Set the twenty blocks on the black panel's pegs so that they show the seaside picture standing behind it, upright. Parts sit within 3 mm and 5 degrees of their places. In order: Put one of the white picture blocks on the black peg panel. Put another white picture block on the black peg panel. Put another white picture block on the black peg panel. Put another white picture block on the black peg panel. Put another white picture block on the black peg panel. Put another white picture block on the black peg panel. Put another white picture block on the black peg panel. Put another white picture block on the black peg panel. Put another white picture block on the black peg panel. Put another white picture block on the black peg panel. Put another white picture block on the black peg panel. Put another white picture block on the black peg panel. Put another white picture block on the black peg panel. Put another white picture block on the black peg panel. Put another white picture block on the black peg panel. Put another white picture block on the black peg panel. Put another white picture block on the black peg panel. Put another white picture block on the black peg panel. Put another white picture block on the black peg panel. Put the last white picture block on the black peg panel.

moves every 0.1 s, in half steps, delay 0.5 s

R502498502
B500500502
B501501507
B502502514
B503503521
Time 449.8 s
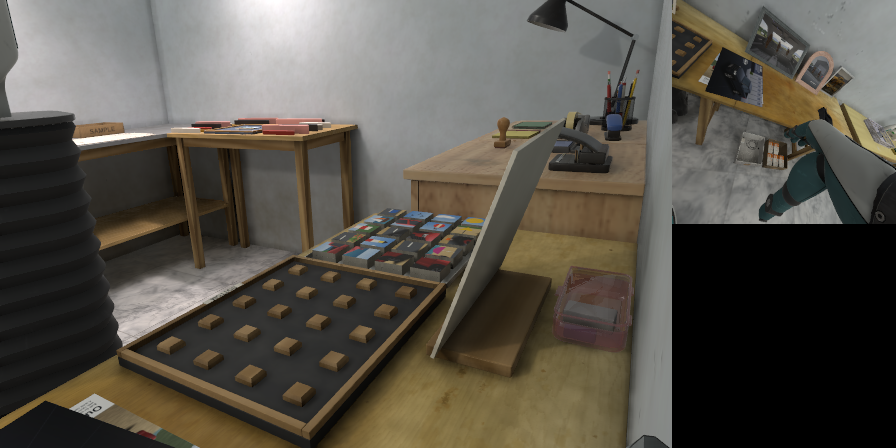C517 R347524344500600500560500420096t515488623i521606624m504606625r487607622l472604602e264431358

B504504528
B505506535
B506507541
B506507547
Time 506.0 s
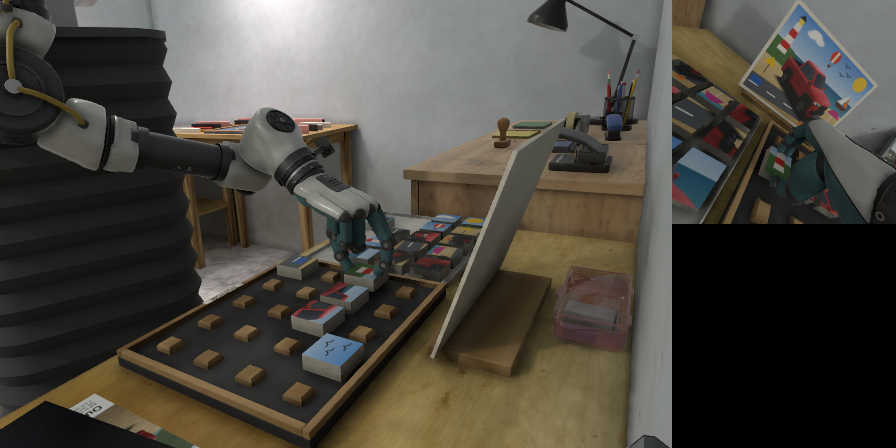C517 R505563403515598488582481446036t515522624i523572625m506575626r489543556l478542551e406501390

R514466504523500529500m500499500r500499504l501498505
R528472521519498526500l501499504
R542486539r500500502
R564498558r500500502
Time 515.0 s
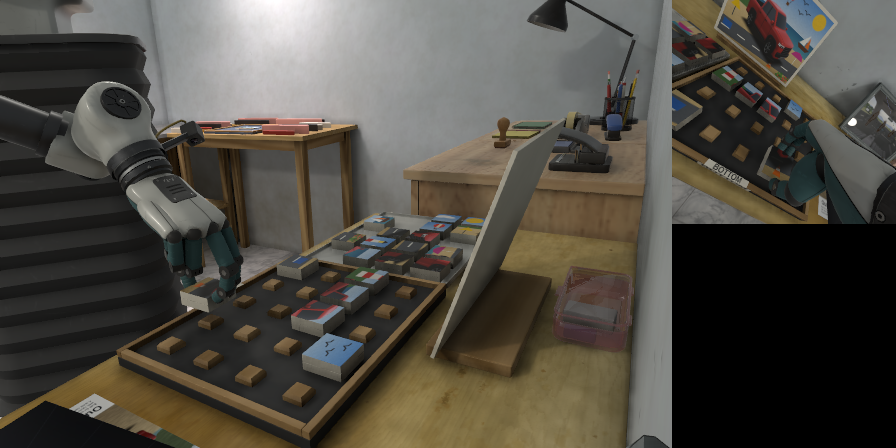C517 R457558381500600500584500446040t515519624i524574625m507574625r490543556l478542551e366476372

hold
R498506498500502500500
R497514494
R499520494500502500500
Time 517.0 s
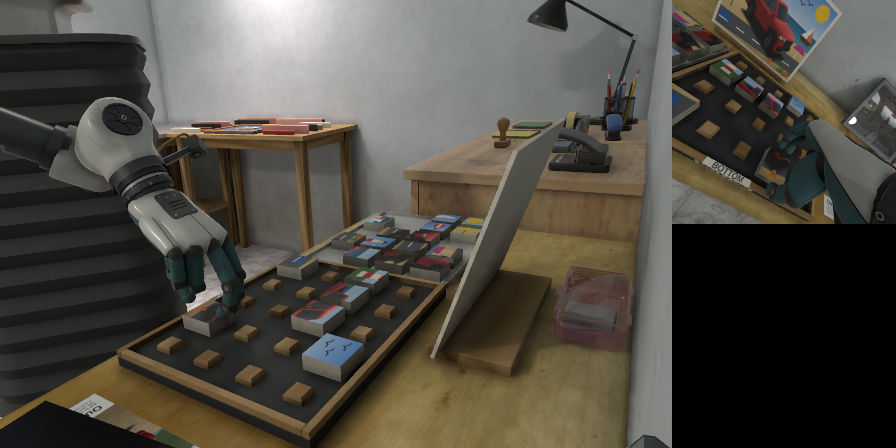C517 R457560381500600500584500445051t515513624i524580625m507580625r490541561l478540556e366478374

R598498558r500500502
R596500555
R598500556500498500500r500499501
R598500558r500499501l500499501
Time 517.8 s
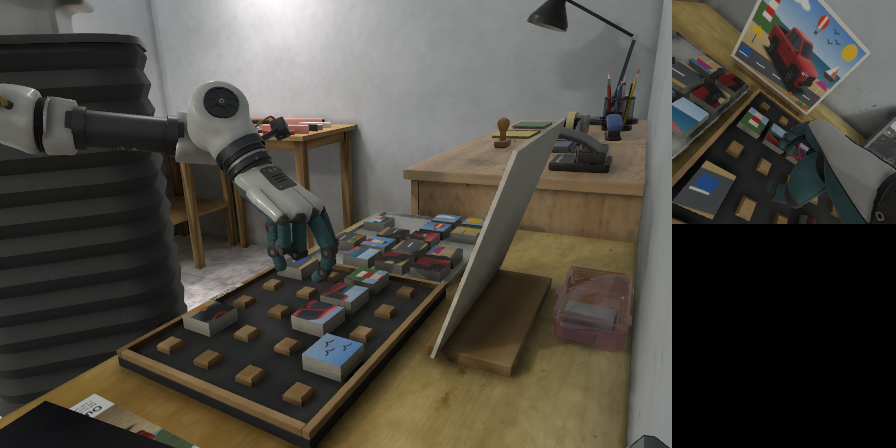C517 R491559399500600500584500446050t515514624i524580625m507580625r490540565l479540559e389500400

R594502557
R594502557
R593502553
R585502548
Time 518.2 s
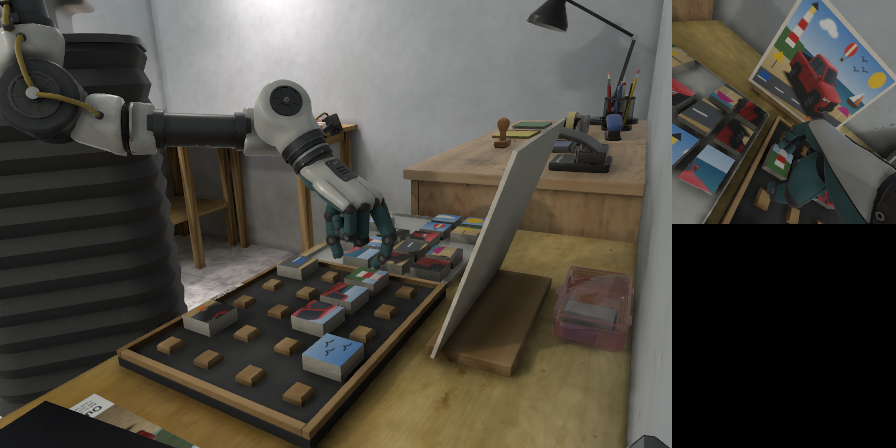C517 R511560410499600501584501446050t515514624i524580625m507580625r490540566l478539560e408503416

R568504540
R545504527
R526502517498498498500
R509498509
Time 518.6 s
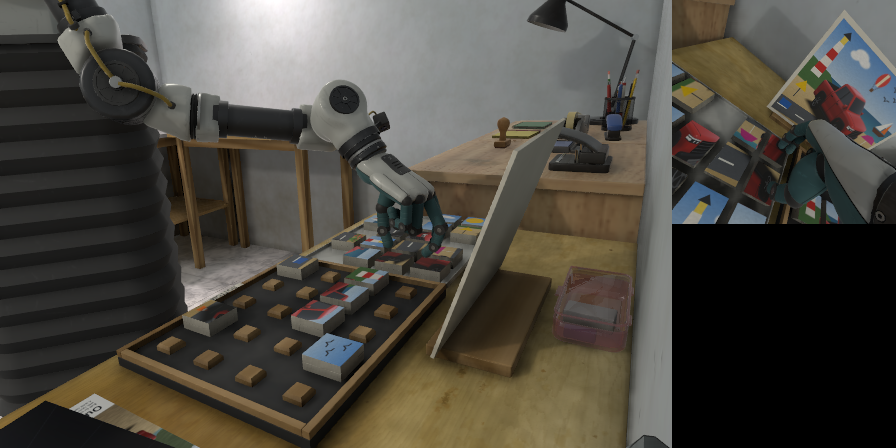C517 R528561420500600501584501446050t515514624i524580625m507580625r490540566l478539560e428497429

R500496504500500500500
hold
hold
R498498500
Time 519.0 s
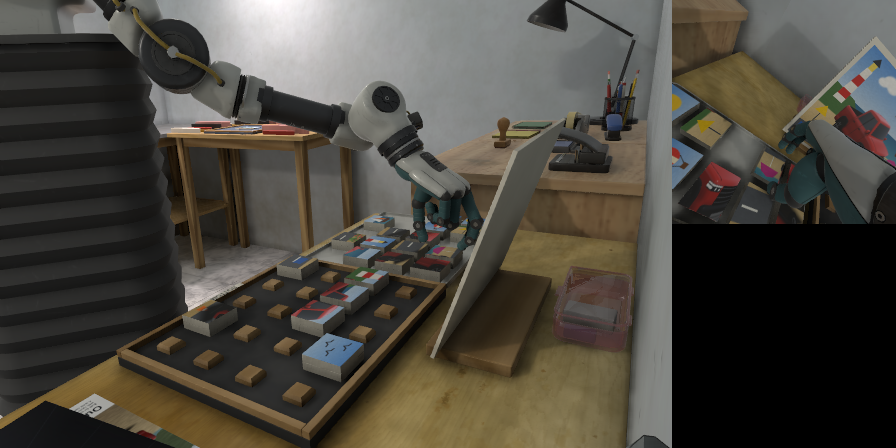C517 R539562426500600500584500446050t515514624i524580625m507580625r490540566l478539560e441489436

hold
hold
R498506500498500496500
R498516500497500494500
R498518500
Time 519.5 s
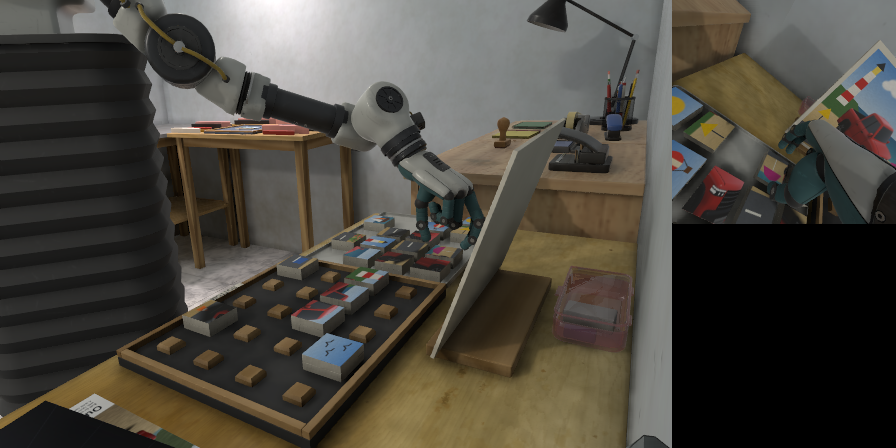C517 R539562427500600500584500446050t515514624i524580625m507580625r490540566l478539560e442488437

R500512500
R502508500
R500506500
R498502500
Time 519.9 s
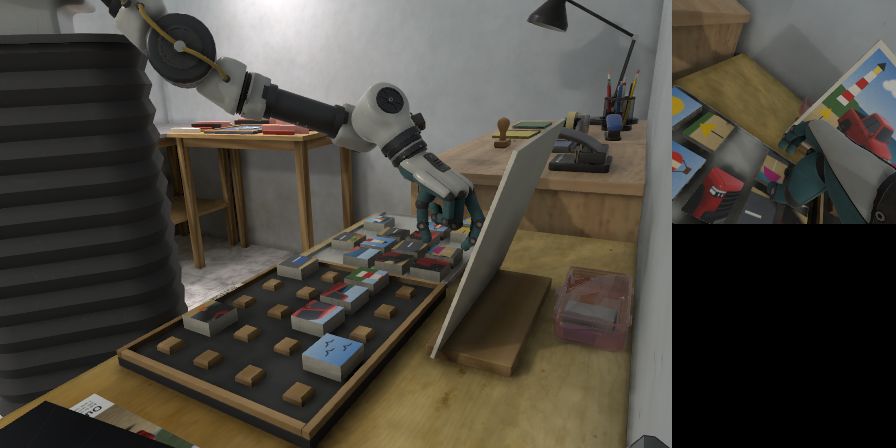C517 R539564426501600499584499446050t515514624i524580625m507580625r490540566l478539560e442488437

R498498500t500506500i500494500m500494500
R496496500t500504500i499498500m500498500
R496494498t501516498i499492499m500492498r500501498l501501498
R496486498t500499500i499500500m500495500r500501500l500501500
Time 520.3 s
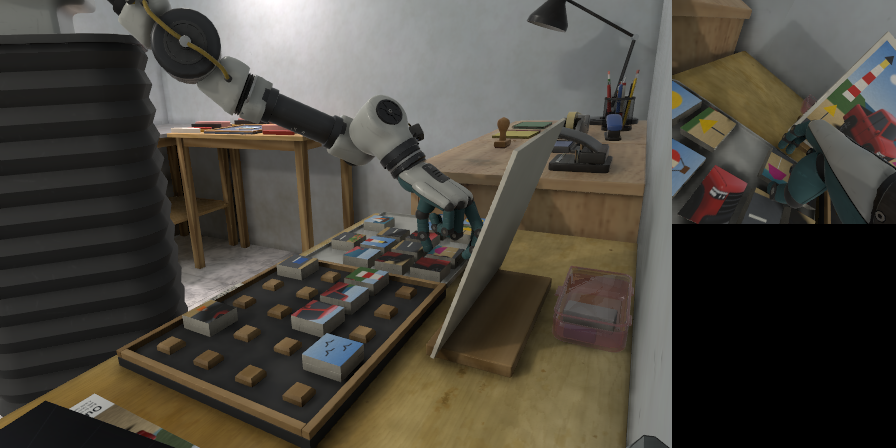C517 R540567426502600499584498446050t515514624i524580625m507580625r490540566l478539560e445486438

R498474500t500504500i500497500m500497500
R498462500502498502500t501519496i499490499m499491498r500500499l500500499
R494458499502494504500t503536489i499484496m499485494r500500497l501500497
R489464493502482502500t504539486i498482495m499482493
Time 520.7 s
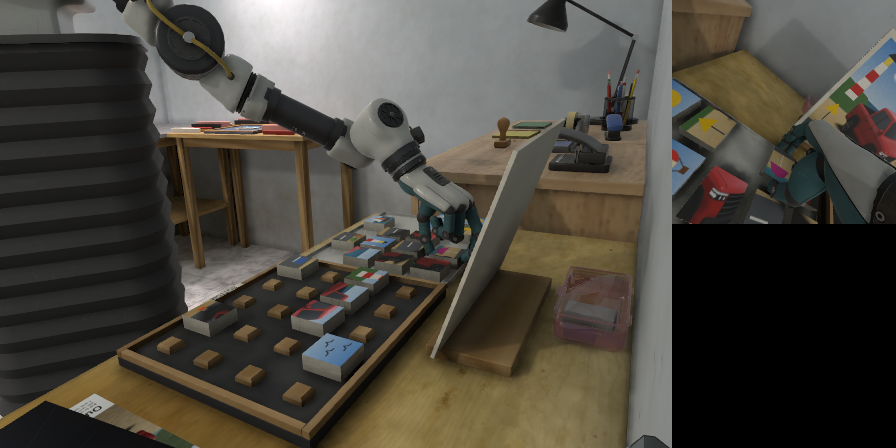C517 R540568426502600499584497446043t515518624i524577625m507576625r490540566l479539560e445486438

R478478485502468502500t504539486i498479495m500480493r500500497l501501497
R467484474500448500500r500500497
R458484467500432500500l500500498
R448486466500424500500m499481494r500500497l500500498
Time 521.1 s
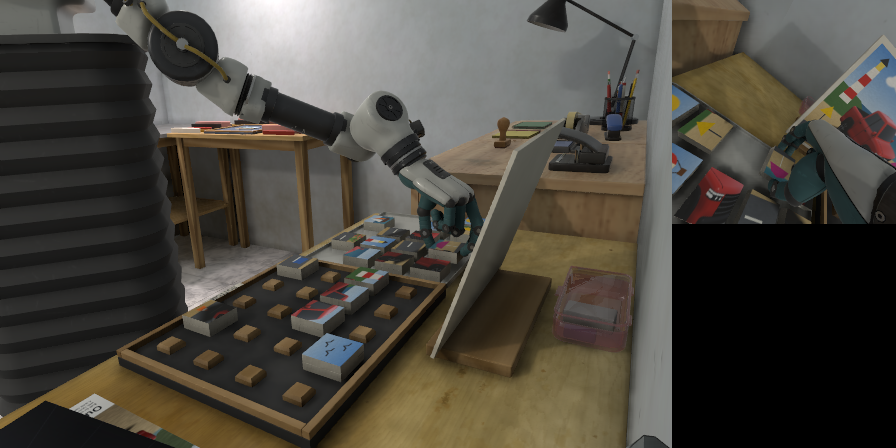C517 R540562425501600500585499448040t515519624i523575625m506575625r490541564l479539558e441489436

R444486463500420500500t503537487i499481495m499482494l500500498
R436490462500416500500t503535488i499482496r500501497l500501498
R430492460500412500500t503534489m499483495l500501498
R424494457500410500500t503533489i498483496r500501498
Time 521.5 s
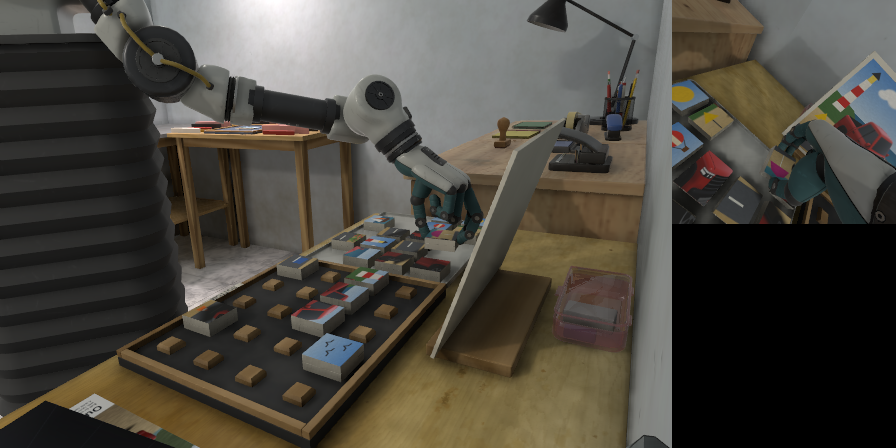C517 R535559422500600500596500471040t515520624i523575625m507574625r490541561l479540555e431496425

R423494453500412500500t503532490m499484495r500501498l500501498
R417494448500412500500i498484496
R416494444502412502500r499501499
R414494440502412502500t503531491
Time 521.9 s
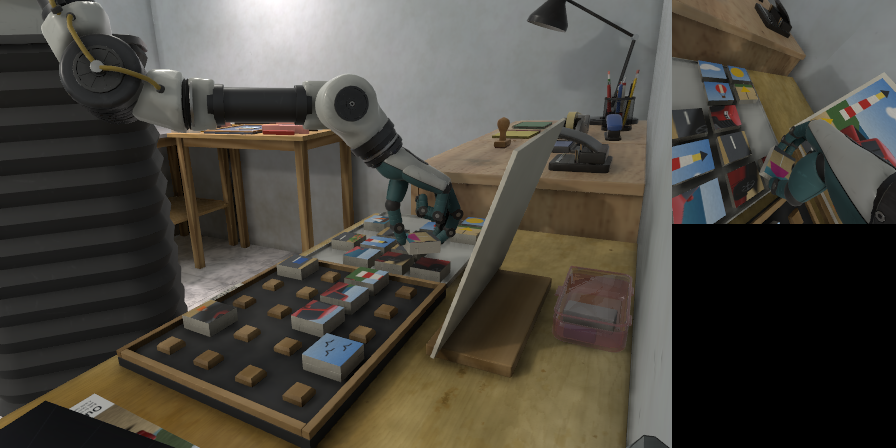C517 R524557414500600500597500526040t515520624i524575625m507575625r490541558l479541553e421496405

R413494436500412502500
R411496431500412500500
R410496425500412502500
R409496419500412502500
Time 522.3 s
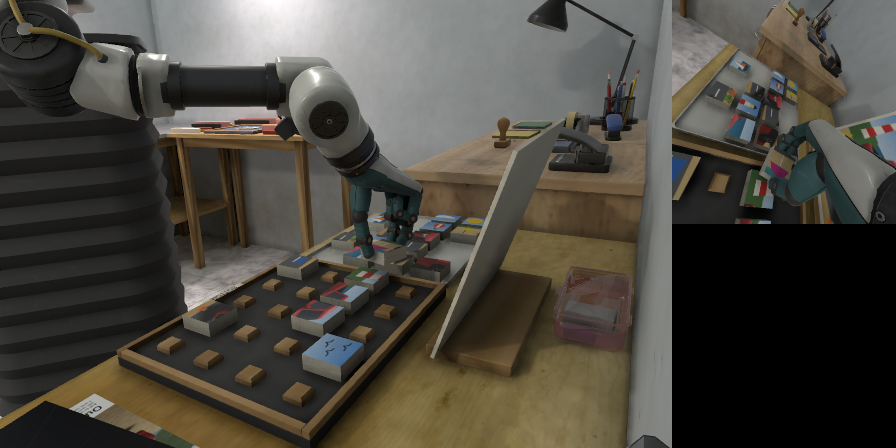C517 R508557405501600499564500577040t515520624i524575625m507575625r490542556l478542551e417488386

R411498415500414502500
R412500409500412502500
R416502408498414504500t503532490r500501500
R423504413498420504500
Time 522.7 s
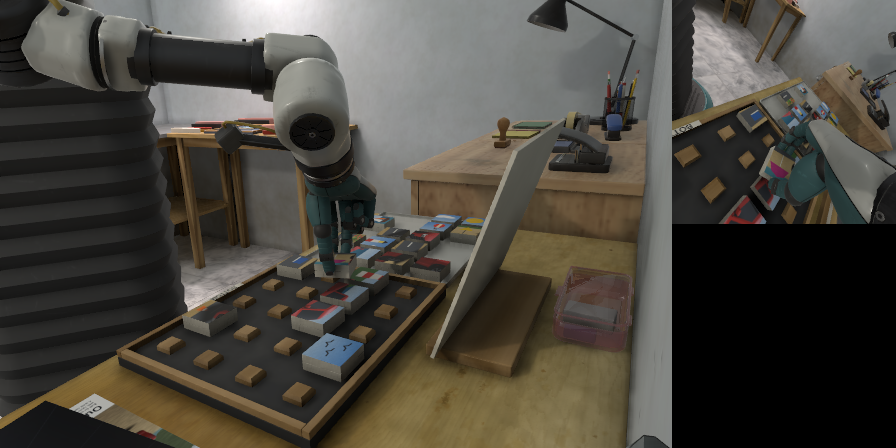C517 R491556392502600500508500600040t515519624i524574625m507574625r490542556l478542550e417480377

R436506424498432502500
R453504440498448502500t503533489i498483496
R467502458496464502500
R482500480498482502500
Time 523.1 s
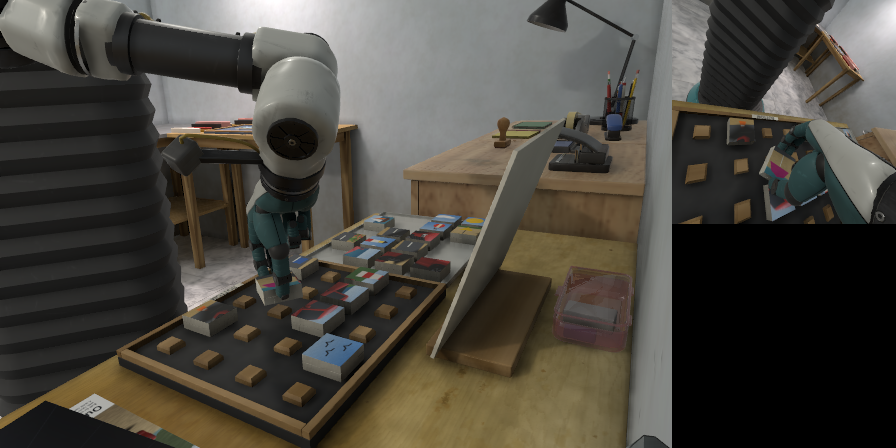C517 R474557375502600501450500587040t515519624i524574625m507574625r490542556l478542550e418477374

hold
hold
hold
hold
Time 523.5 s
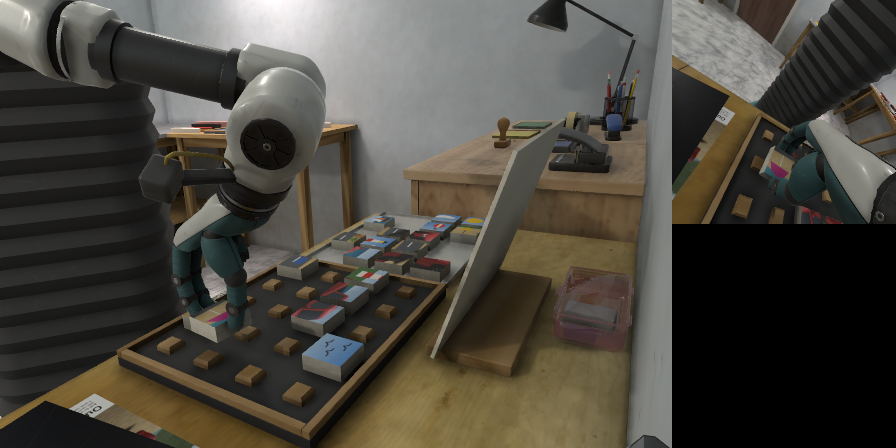C517 R463558362501600501418500558040t515520624i524575625m507574625r490543556l478542550e416478374

hold
R496494502
hold
hold
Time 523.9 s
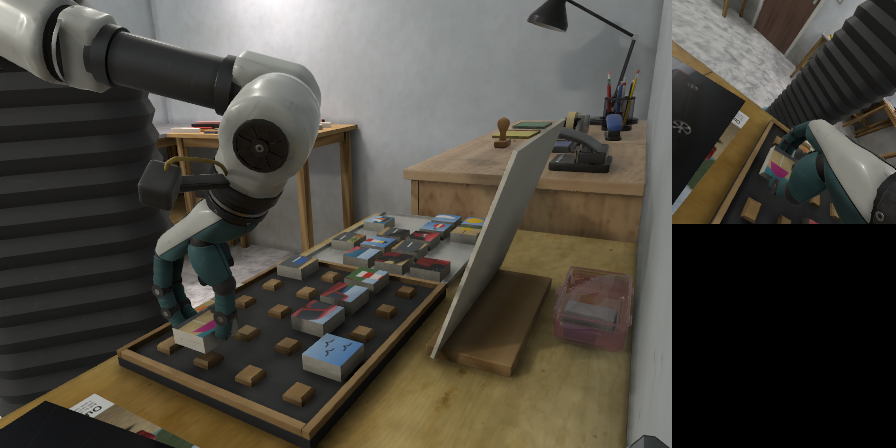C517 R461558360501600501416500554040t515520624i524575625m507575625r490543556l478542550e416478374

hold
R500512500498500500500
R500526500498498500500
R500530502
R500520502t503526493i499487497m499487496
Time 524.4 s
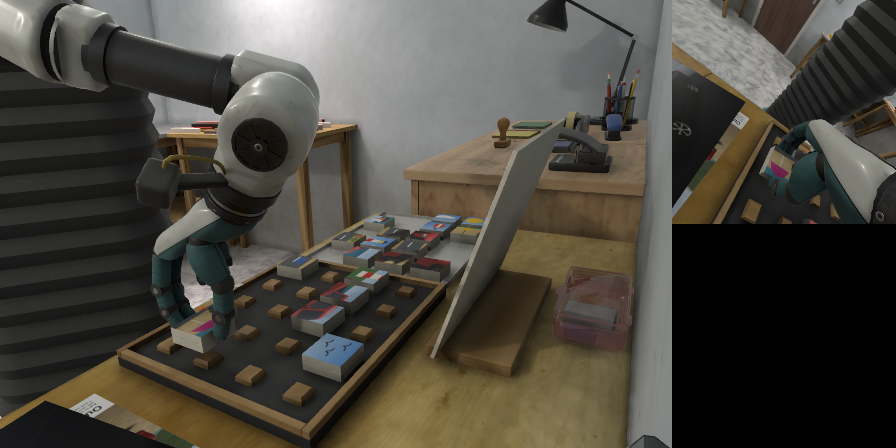C517 R461558360500600500416500554040t515520624i524575625m507575625r490543556l478542550e416478374

R500512502t501509499i500496500m500496499
R498506504t500499500i500501500m500501500
Rt500497500i500503500m500503500
Rt500495500i500505500m500505500
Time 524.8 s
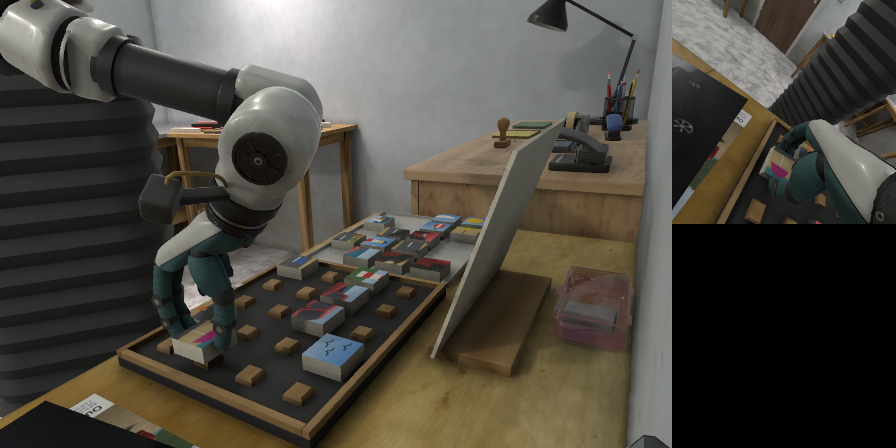C517 R461563359500600500415500553040t515520624i524575625m507575625r490543556l478542550e418480378

R498488502t500494500i500506500m500505500r500498504l500498504
R500478502t500498500i500501500m500501500r500499504l500499503
R500466504t500501500i500497500m500498500r500498507l501498506
R503464512500504500500t500503500r500500504l501499503
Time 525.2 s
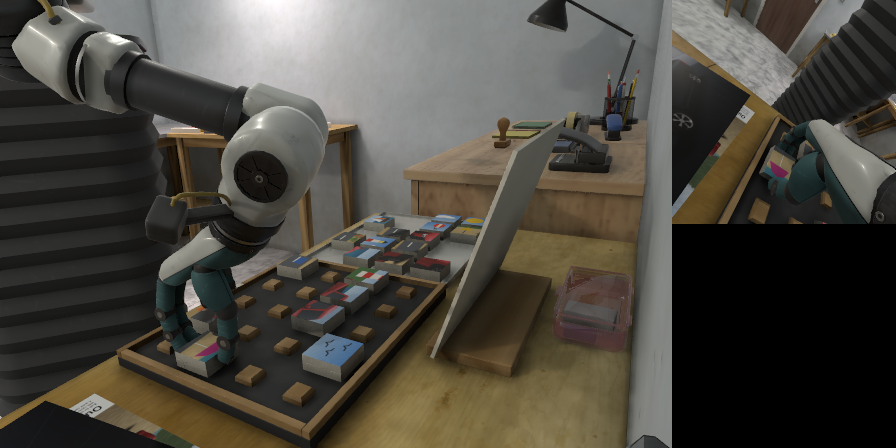C517 R461565359500600500415500553044t515517624i524577625m507577625r490543556l478542550e420482380

R517472530500514500500r500500503l500500503
R532484554500524500500r500500502l500500502
R551492582500536500500r500500502
R561496602500546500500
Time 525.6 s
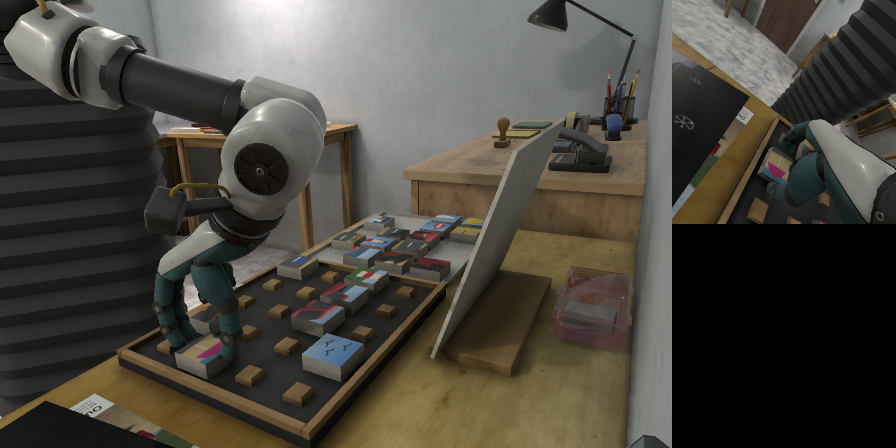C517 R461562360500600500415501553051t515514624i524580625m507579625r490541560l478540554e418480377

R570496613502550500500r500500502l501500501
R569498615502552500500r500499501
R570498613500550500500r500499501l501500501
R568500610500550500500
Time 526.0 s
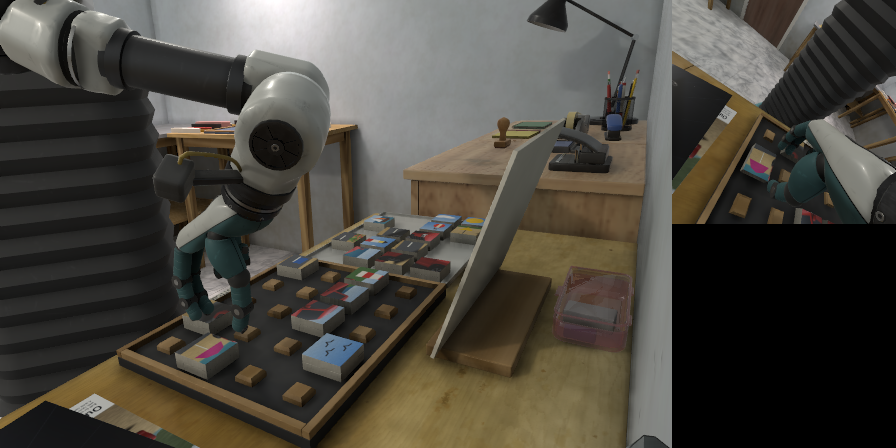C517 R467559369500600499424501565047t515516624i524578625m507578625r490541564l478540558e418480377

R568500610500550498500
R570500611500552498500
R568500610500552498500
R570500613500552498500
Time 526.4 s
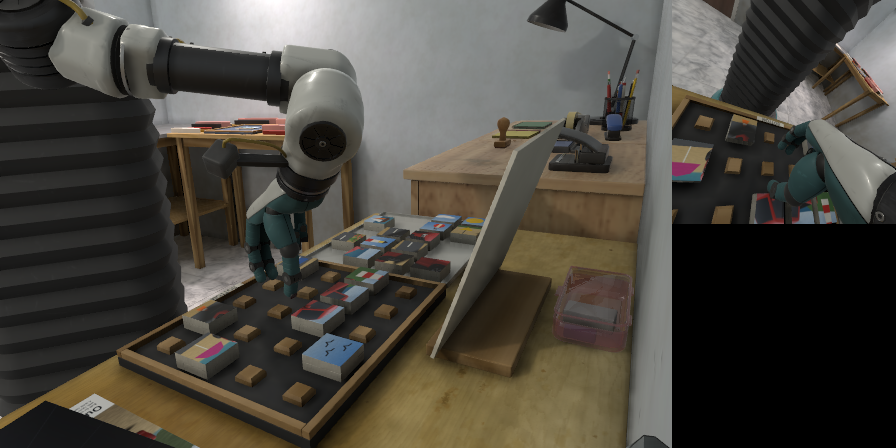C517 R483559393500600499455500589047t515516624i524578625m507578625r490540566l479539559e423485386

R568500612500550500500
R568502610500550500500
R570502613500552498500
R566504608498550498500
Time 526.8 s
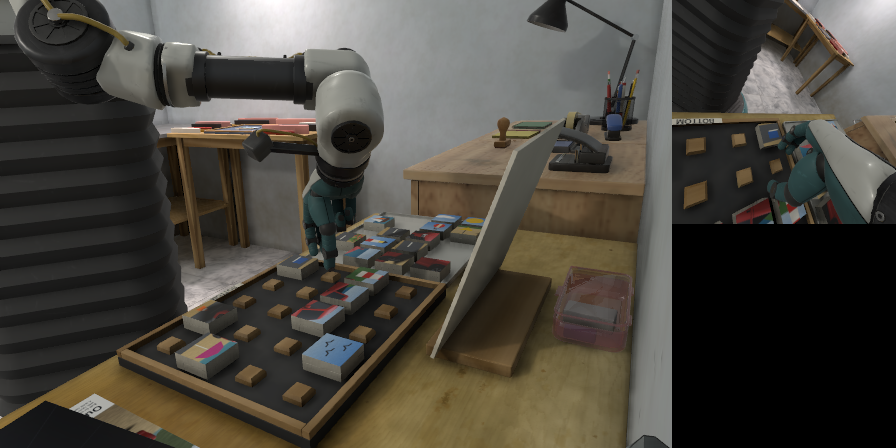C517 R497560415500600500489500599047t515516624i524578625m507578625r490540566l479539559e427489397

R561504600500546498500
R552504589500540498500
R537504563498530498500
R525502543498520498500
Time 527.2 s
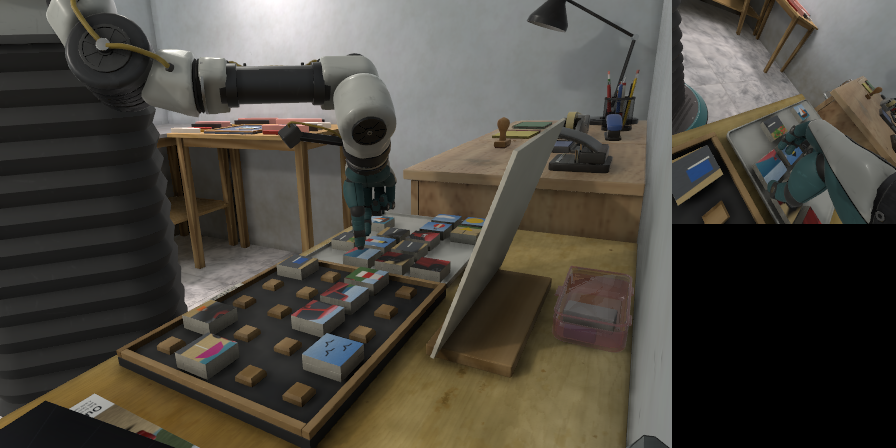C517 R511560438500600500524500597047t515516624i524578625m507578625r490540566l479539559e431493412

R512500519
R501498508500504500500
hold
hold
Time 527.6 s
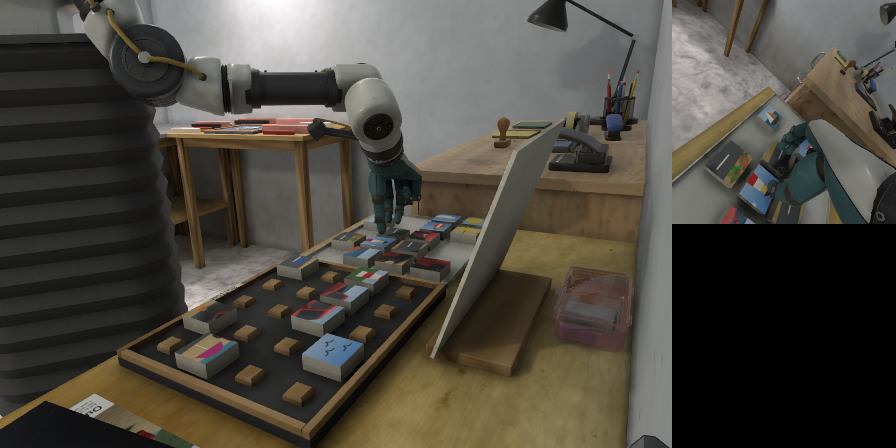C517 R520562452500600500545500589047t515516624i524578625m507578625r490540566l479539559e435493427

R498496500
hold
hold
R498496500
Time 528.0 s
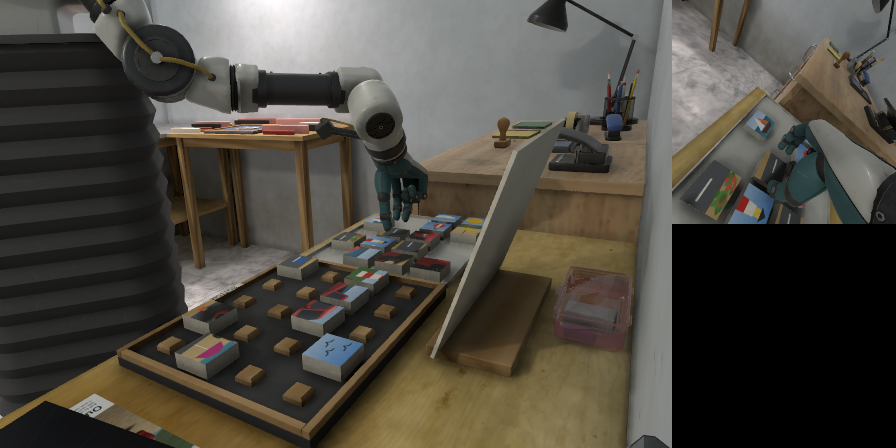C517 R522562455500600500550500587047t515516624i524578625m507578625r490540566l479539559e436493430

hold
R498496500
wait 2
R496508500502504498500
R494518497504506496500
R496520500
R502512504502502498500
R501508508
R499506506
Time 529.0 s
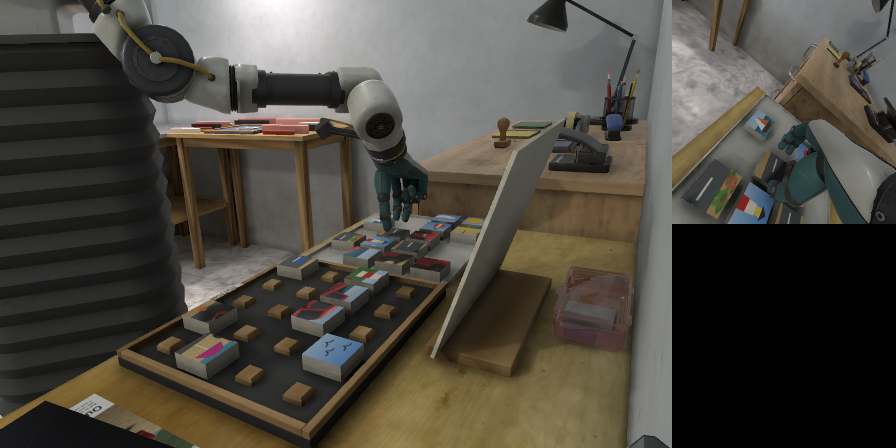C517 R522563455500600500550500586047t515516624i524578625m507578625r490540566l479539559e436493430

R498502504
Rt500505500i500495500m500495500
R496498502
R496496502t500505500i500495500m500495500
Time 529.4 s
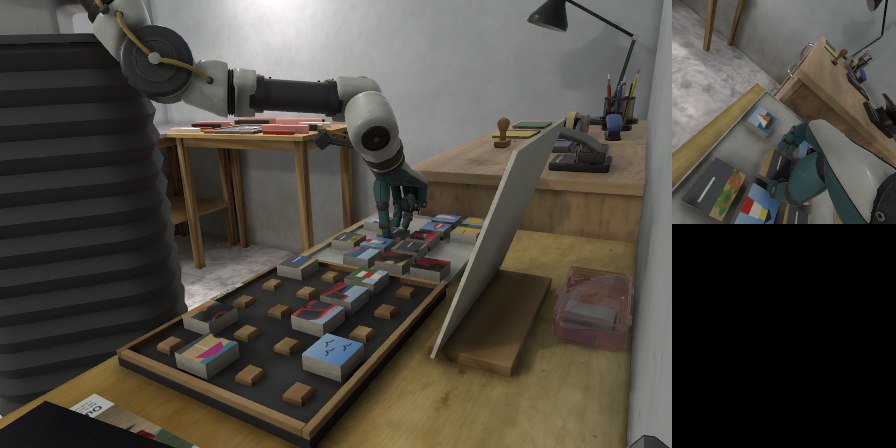C517 R522567455501600502552498585047t515516624i524578625m507578625r490540566l479539559e437492430

R496488502t500508499m500497499
R496476502t502523495i499490498m499490497r500500498l500500498
R496462498498500500500t503537488i498483496m499484494r500500497
R493456493496500502500t504540486i498481495m499482493l501500497
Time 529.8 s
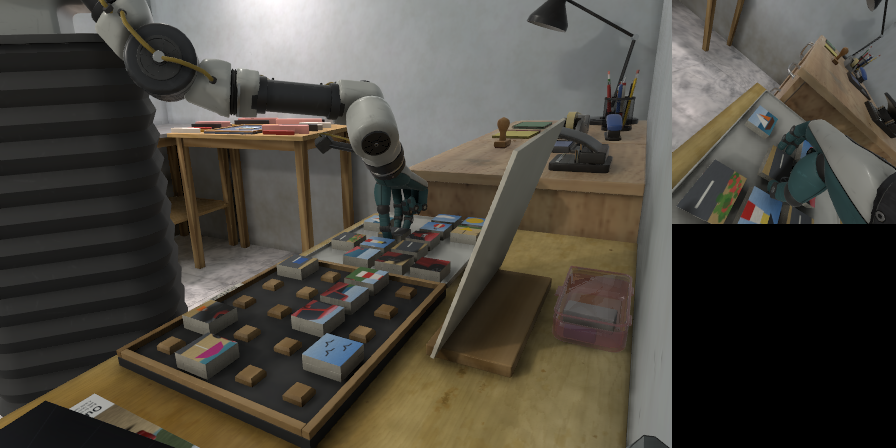C517 R522567455501600502552498585043t515517625i524575626m507576626r490540566l479539559e437492430

R480462480t504540486i498479494m499480493r500500497
R464474466r500500497l501501498
R444482443l500500498
R432484428t504538487i498481495m500482494r500500497l500500498
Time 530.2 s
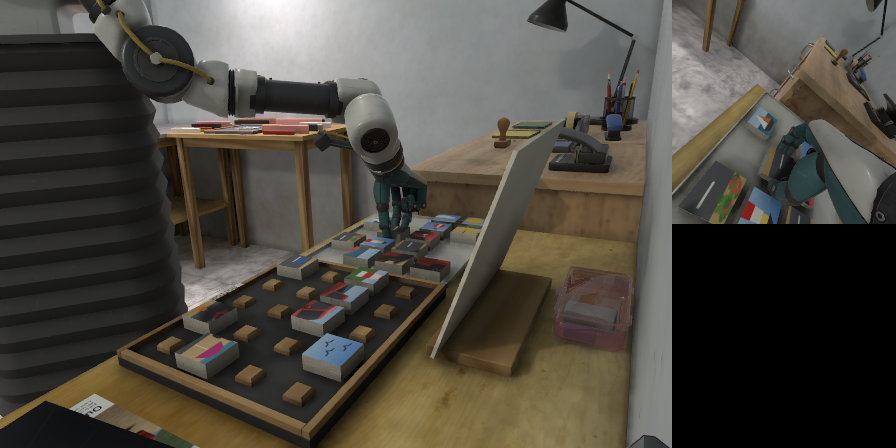C517 R522564455501600502552498585040t515519624i524574626m506575625r490540564l479540558e435493430

R425488421t503535488i498482495m500483494l500500498
R423490419t503533489i498483496m500484495r500501497l500501498
R423492419500502500500t503532490i498484496m499485495l500501498
R425494421t503531491r500501498
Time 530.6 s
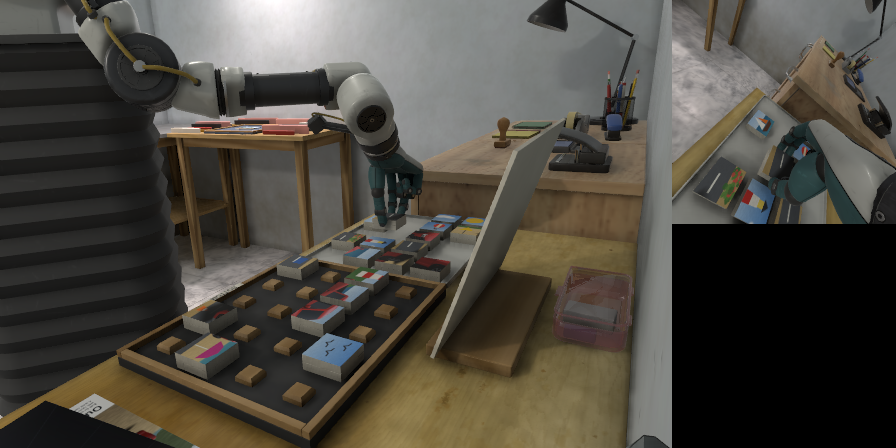C517 R517559450501600500552499585040t515519625i524574625m506574625r490540561l479540555e427497422

R423496421i498485497m499486496r500501498l500501499
R425496421500500502500l500501499
R423496419
R425496419t502530491r499502499
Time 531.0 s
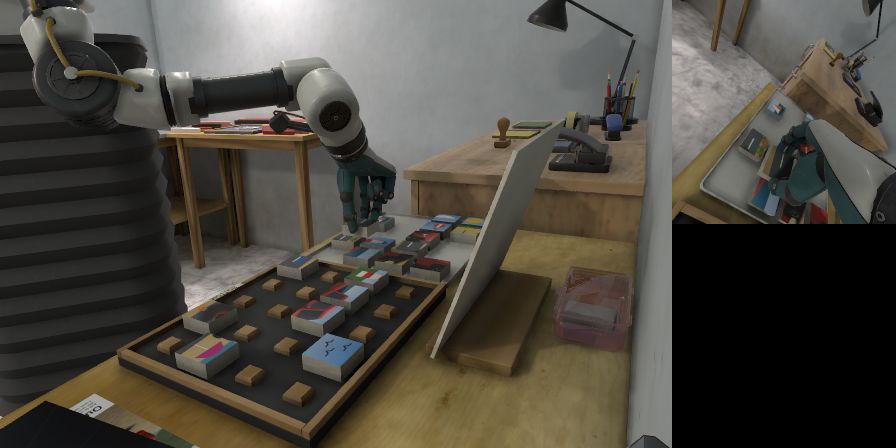C517 R503557434501600500552499585040t515519624i524574625m507574625r490541558l479540553e412498402

R425498421
R427500421500502500500
R432504428
R443506437t503531491i498483496m500484495
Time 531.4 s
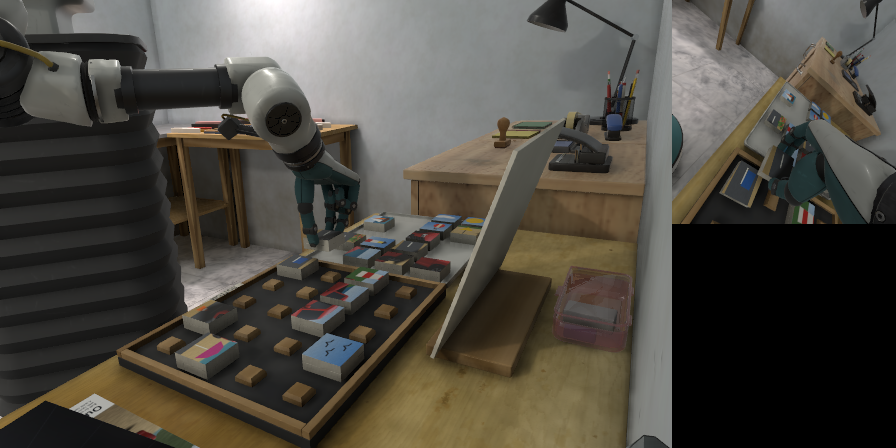C517 R486556416501600500553500585040t515519624i524574626m506574625r490542556l478542551e399488380

R457506455
R471504471
R487502486
hold
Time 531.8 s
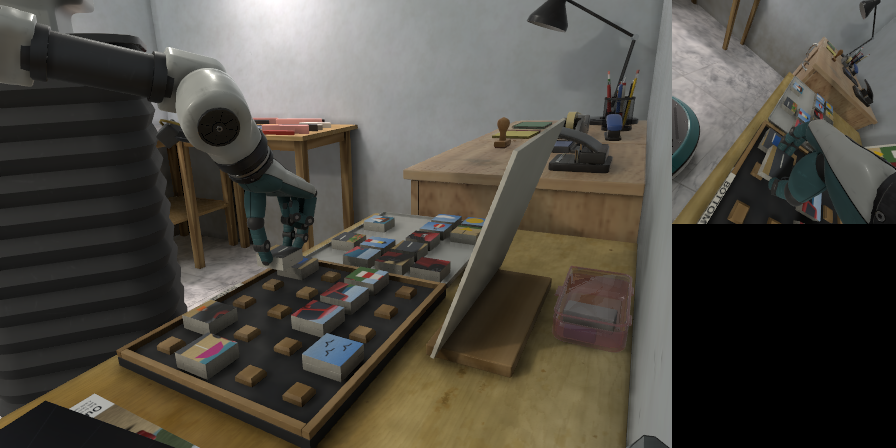C517 R473556402501600500554499584040t515519624i524574626m506574625r490543556l478542551e393468361

hold
hold
hold
hold
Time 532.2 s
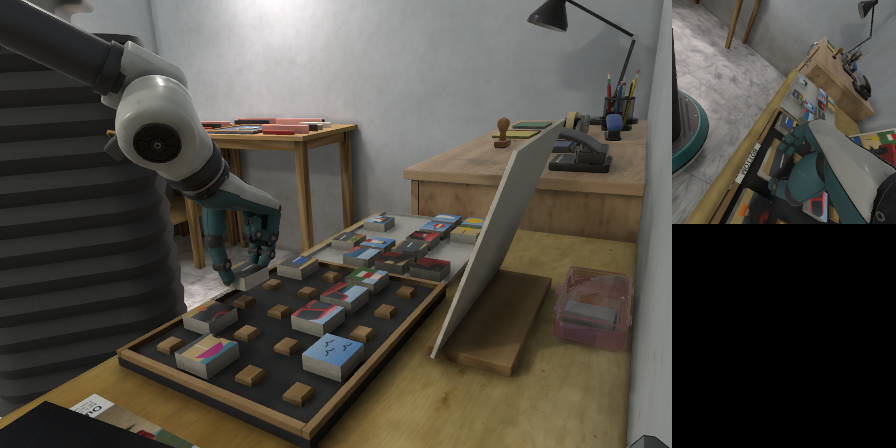C517 R464558393501600500554499584040t515519624i523574626m507574625r490543556l478542551e394458356

R500498504
R501498506
hold
R502498504
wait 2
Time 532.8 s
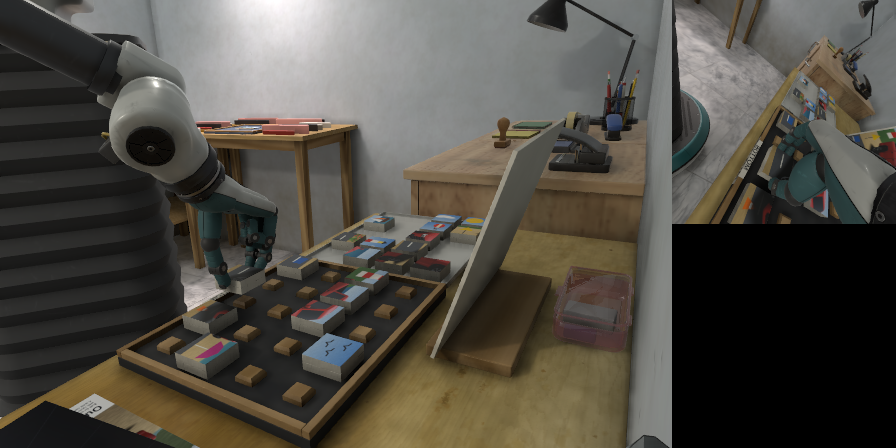C517 R464558393501600500554499584040t515519624i523574626m507574625r490543556l478542551e394458356

R502512502
R502526504500500502500
R501528506
R502518504t502524494i499488497m499488496
R502510502t500508499i500496499m500496499
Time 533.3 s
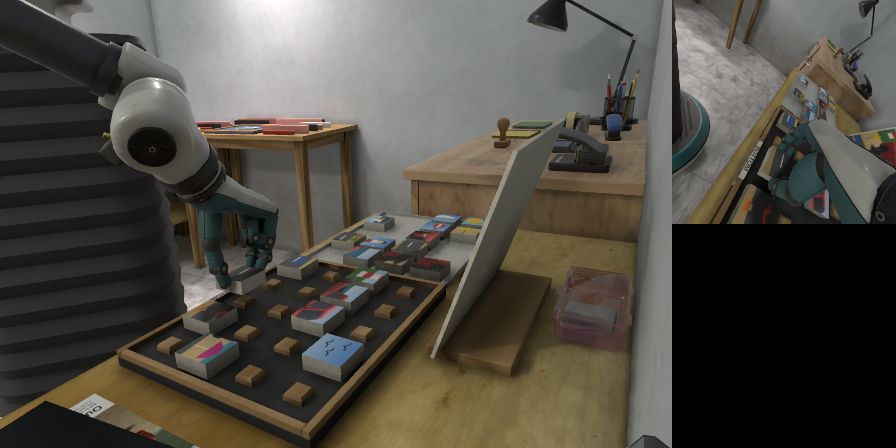C517 R464558393501600500554499584040t515519624i523574626m507574625r490543556l478542551e394459356

R500506502t500499500i500501500m500501500
R502500504t500497500i500503500m500503500
R502496504t500496500i500505500m500505500
R502494504
